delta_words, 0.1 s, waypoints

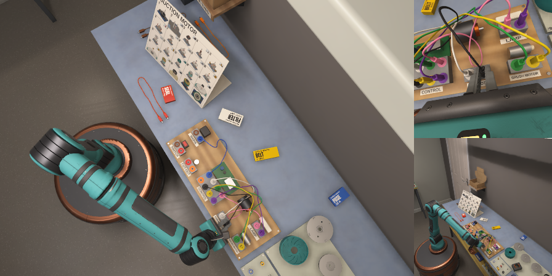R 66 1217 -74, 53 77 34, 54 0 -84, 11. Base. Camera 1268, -1 97 23, 100 1 0

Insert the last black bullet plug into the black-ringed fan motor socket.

R up 1 tipaway 0 open 12 B501501500
